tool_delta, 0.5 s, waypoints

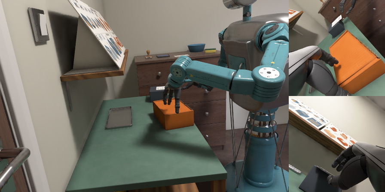R 181 366 1382, -89 41 -20, -42 -91 3, 21, tips 15 30 124, 21 65 125, 4 66 125. L 91 334 934, -9 99 5, 28 7 -96, 90, tips 15 7 124, 21 -96 127, 4 -100 126. Base. Camera 1205, -3 28 96, 100 9 0

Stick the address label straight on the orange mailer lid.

R491516536500500500503t500498500i500501500m500500500 L500500500500500500501t500500500i500496498m500499500 B500500500
